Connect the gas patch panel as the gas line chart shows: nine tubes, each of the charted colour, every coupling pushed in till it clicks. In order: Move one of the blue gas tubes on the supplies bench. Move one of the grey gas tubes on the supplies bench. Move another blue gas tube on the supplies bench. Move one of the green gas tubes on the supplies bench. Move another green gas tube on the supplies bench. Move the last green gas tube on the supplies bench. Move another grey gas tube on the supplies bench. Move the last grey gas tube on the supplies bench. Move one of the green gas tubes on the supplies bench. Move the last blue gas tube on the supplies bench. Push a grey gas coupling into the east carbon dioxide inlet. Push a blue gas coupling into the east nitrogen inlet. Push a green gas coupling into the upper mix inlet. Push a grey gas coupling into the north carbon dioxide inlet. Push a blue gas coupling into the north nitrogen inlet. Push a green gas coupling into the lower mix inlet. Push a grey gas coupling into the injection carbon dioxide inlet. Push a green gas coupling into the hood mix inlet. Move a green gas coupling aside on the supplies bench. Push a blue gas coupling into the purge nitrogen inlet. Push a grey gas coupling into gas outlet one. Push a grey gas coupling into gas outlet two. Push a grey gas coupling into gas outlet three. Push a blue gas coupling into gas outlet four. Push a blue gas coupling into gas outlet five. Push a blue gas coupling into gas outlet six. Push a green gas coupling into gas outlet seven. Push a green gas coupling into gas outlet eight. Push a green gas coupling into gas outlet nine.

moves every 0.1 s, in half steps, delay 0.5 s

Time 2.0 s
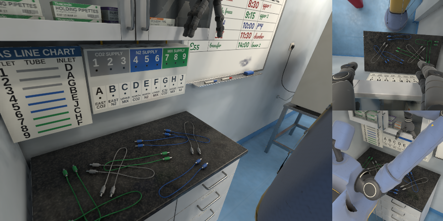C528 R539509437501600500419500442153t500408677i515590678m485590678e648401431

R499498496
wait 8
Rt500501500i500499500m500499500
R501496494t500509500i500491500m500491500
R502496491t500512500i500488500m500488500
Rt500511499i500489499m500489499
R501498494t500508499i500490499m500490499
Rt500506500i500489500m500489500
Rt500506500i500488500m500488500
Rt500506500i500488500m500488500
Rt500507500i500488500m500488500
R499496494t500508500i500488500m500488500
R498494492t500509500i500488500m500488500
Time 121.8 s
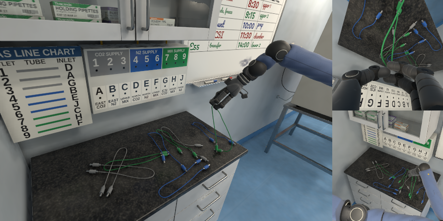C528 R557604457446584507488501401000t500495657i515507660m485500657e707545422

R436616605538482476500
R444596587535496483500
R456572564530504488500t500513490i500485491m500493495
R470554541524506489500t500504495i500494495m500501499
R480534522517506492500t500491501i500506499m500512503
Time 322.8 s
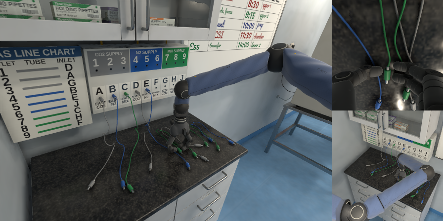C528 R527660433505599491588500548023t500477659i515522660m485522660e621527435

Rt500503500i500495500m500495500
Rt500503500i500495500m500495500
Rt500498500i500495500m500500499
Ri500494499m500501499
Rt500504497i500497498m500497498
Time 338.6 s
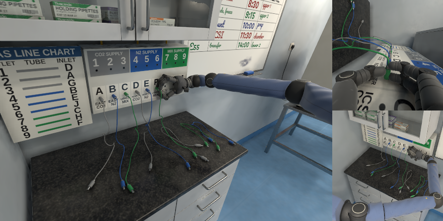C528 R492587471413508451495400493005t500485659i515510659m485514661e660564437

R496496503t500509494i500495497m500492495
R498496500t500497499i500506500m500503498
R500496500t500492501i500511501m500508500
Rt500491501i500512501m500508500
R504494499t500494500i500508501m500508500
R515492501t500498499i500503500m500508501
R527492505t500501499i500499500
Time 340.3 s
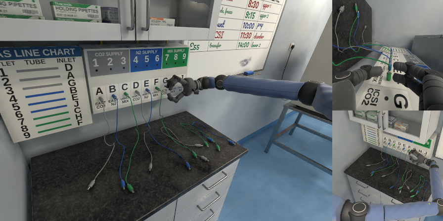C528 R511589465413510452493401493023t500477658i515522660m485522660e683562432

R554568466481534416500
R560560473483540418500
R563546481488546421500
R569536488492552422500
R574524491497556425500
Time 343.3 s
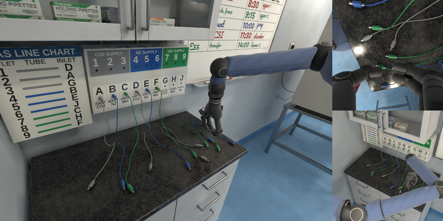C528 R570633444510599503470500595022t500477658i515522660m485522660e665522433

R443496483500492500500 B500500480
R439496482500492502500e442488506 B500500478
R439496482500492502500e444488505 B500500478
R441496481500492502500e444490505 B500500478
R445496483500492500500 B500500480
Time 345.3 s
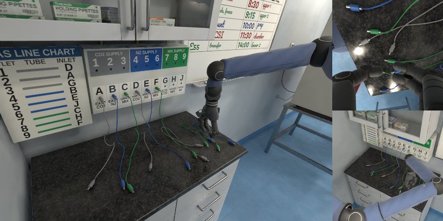C528 R563639443509600503469500595022t500477658i515522660m485522660e657519431

R495530497501500504500
R499518496e500512502
R500506498
hold
hold
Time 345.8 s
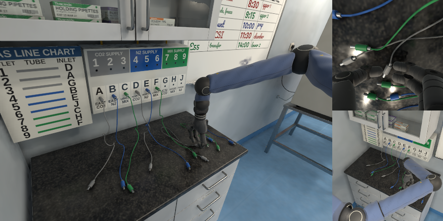C528 R554658444508600502468501595022t500477658i515522660m485522660e646528433

hold
R502498498500504500500
R502498498500508500500t500504500i500497501m500496500
Ri500496501m500495500
R502498498t500504500i500496501
Rt500504500i500496500m500495500
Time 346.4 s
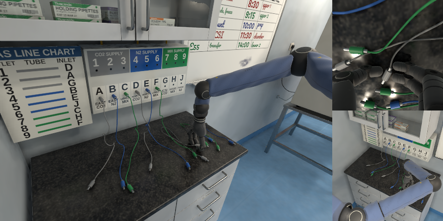C528 R553661443506600502468500595022t500477658i515521659m485522660e646529433

Ri500496500m500495500
Rt500503500i500496500m500495500
Rt500498500i500496501m500501500
Rt500503498i500498499m500497498
Rt500510494i500493496m500491495
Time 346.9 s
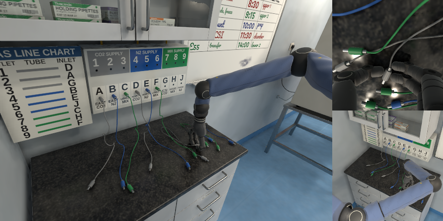C528 R554661444506600502471500596014t500481658i515517660m485517660e647530433

Rt500517490i500488493m500486493
Rt500516490i500487493m500486493
R499494496t500512494i500490496m500489495
R499488496i500491496
R500476498
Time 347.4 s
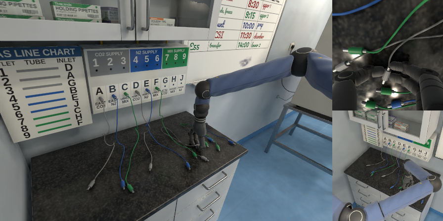C528 R554661444506600502471500596009t500483658i515514659m485514660e647530433

R502462498m500488494
R502442498
R499426496500498500500e509468494
R489412496495486507500e521460492
R478412494489472517500t500513493i500489495m500487494
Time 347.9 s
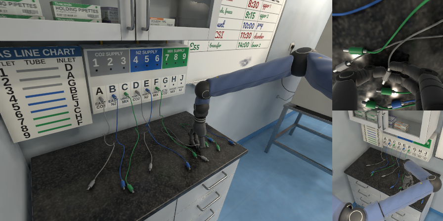C528 R554660443506600502471500596006t500485658i515513659m485513660e647529433

R466438493484452532500t500515491i500488494m500486493
R454470493483436546500t500517490i500486493m500484492
R450486494487428556500t500518489i500486492m500483491e586546499
R448482494490430561500e581544496
R450470494497432566500i500485492
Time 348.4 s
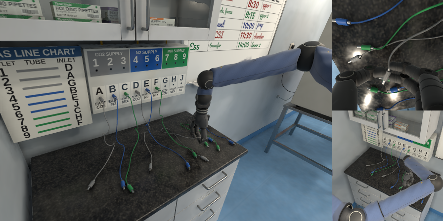C528 R552643443503600500465501594006t500485658i515513659m485513660e654520431

R454462497502436569500
R461450500507442574500
R466444505510446578500e571554489
R472432512515452581500
R477422517519456582500
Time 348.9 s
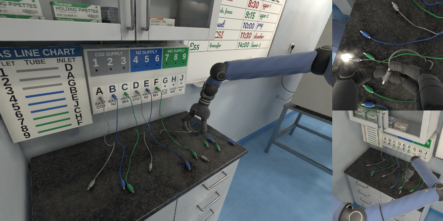C528 R539635441467592479421485560005t500486658i515512660m485513660e673529431

R485412526522464585500
R489404535524470587500
R492398551526478585500e516560499
R485398564524484579500e487560507
R465418577516492556500e446550517
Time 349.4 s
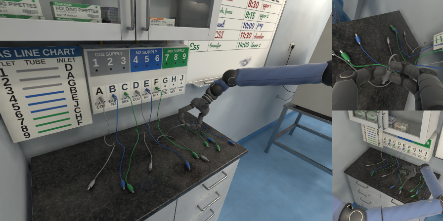C528 R528620442431560459430431516005t500486658i515512660m485513660e689541429

R442442583506498531500e415542524
R434464577
R443478563
R460488545500502502500
R475492530
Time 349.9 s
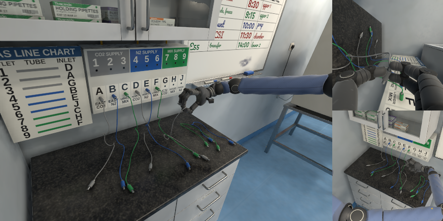C528 R522592457416513448494401486004t500486658i515512660m485513660e689552429

R488496513t500516490i500487493m500484492
Rt500514492i500490494m500486493
Rt500513492m500487493
hold
Rm500487493
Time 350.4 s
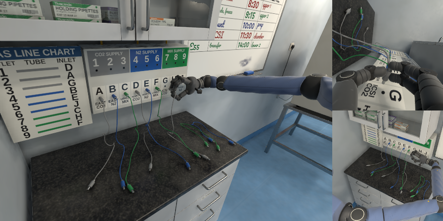C528 R510587472415508448499401485004t500486658i515512660m485513660e671555433

hold
hold
hold
hold
hold
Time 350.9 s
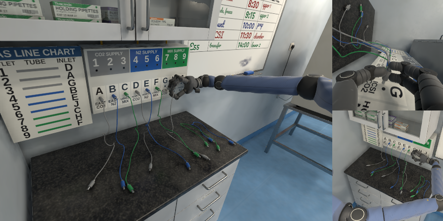C528 R509587473415508448499401485005t500485658i515512660m485513661e671556433

hold
hold
hold
hold
R495496507505500505500
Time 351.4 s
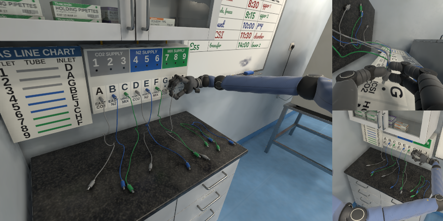C528 R509587473415508448499401485005t500485658i515512660m485513661e671556433

R491494516512498508500
R489496515509498506500
R489494508
R492496500
R491494498
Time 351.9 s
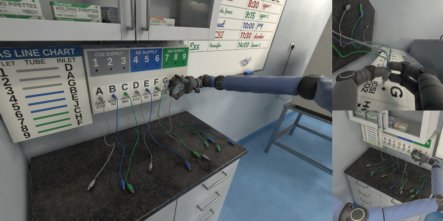C528 R509587473415508448500401485005t500485658i515512660m485513661e670556433

R491496498
R492496500
R494496501t500515491i500488493m500485492
R496498503t500517490i500487493m500484492
R497498505t500518488i500485491m500482490
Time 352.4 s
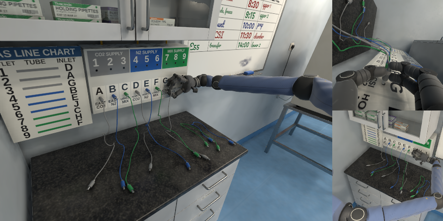C528 R506587476415507448504402480005t500485658i515512660m485513661e666557434

R497498507
hold
hold
hold
hold
